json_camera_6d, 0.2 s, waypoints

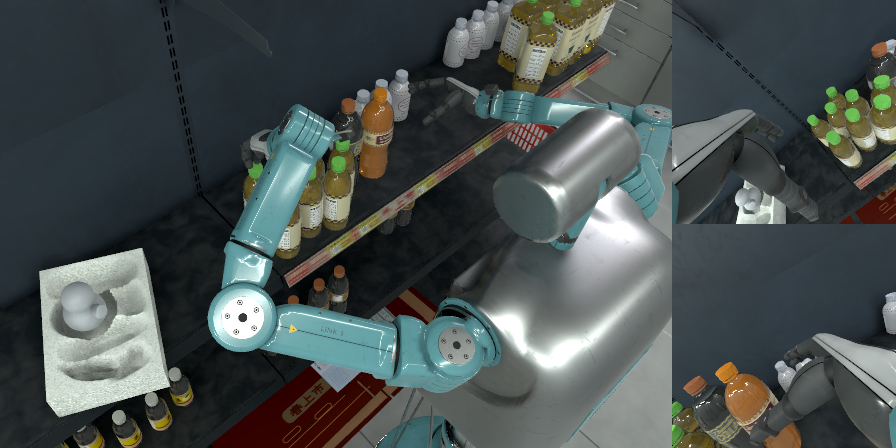R 198 -283 1497, -93 34 12, -20 -77 60, 96, tips 15 -12 123, 21 106 124, 4 106 125. L -111 -82 1144, -4 62 78, 67 60 -45, 96, tips 15 12 123, 21 -106 124, 4 -106 125. Camera 1197, 4 -62 -78
{"right": {"position": [0.198, -0.283, 1.497], "rotation": [-0.299, -0.535, -0.790, -0.203, -0.774, 0.600], "gripper": 0.096, "thumb": [0.015, -0.012, 0.123], "index": [0.021, 0.106, 0.124], "middle": [0.004, 0.106, 0.125]}, "left": {"position": [-0.111, -0.082, 1.144], "rotation": [0.746, -0.504, 0.436, 0.665, 0.599, -0.445], "gripper": 0.096, "thumb": [0.015, 0.012, 0.123], "index": [0.021, -0.106, 0.124], "middle": [0.004, -0.106, 0.125]}}

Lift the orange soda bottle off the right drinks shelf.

{"right": {"position": [0.187, -0.279, 1.499], "rotation": [-0.300, -0.535, -0.790, -0.203, -0.774, 0.600], "gripper": 0.096, "thumb": [0.015, -0.009, 0.124], "index": [0.021, 0.104, 0.125], "middle": [0.004, 0.105, 0.125]}, "left": {"position": [-0.111, -0.082, 1.144], "rotation": [0.746, -0.504, 0.436, 0.665, 0.599, -0.445], "gripper": 0.096, "thumb": [0.015, 0.012, 0.123], "index": [0.021, -0.106, 0.124], "middle": [0.004, -0.106, 0.125]}}
